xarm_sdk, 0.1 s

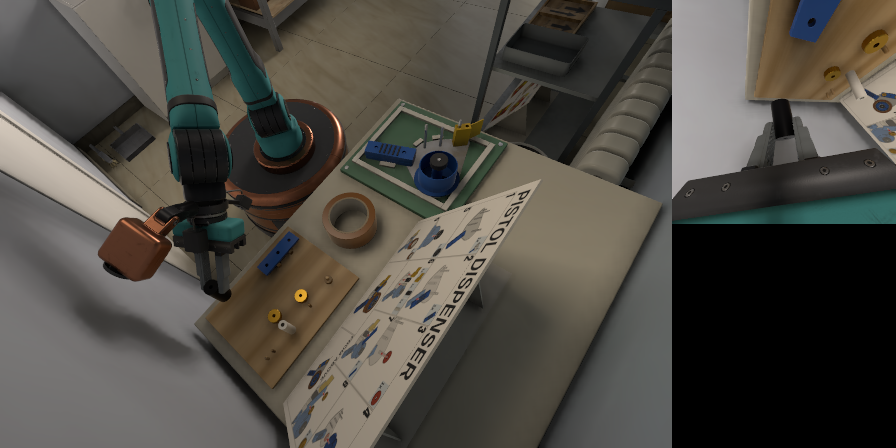R 618 -514 98, 34 -63 -70, 88 48 -1, 25. Camera 971 -441 605, -43 25 -87, 75 63 -19
arm.set_servo_cartesian([618.2, -513.8, 98.0, -179.5, 45.8, 119.3])
arm.set_gripper_position(193)

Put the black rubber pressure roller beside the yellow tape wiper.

arm.set_servo_cartesian([636.7, -449.5, 109.5, -180.2, 45.8, 130.4])
arm.set_gripper_position(3)
